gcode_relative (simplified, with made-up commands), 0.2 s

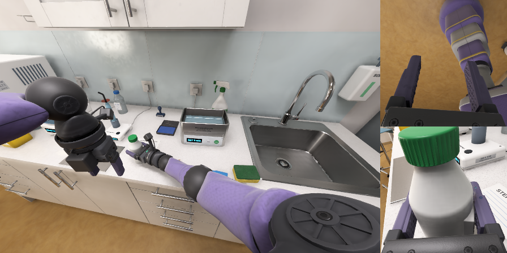R 571 -76 78, 89 45 0, 45 -89 0, 54. L 355 7 240, 0 0 -100, -58 -82 0, 50. Camera 100 -50 500, 65 -46 -60, -58 -82 0

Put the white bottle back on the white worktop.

T1 G91 G1 X0.0 Y0.0 Z0.0 A0.0 B0.0 C0.0 S48.3
T2 G91 G1 X0.9 Y-0.8 Z-0.7
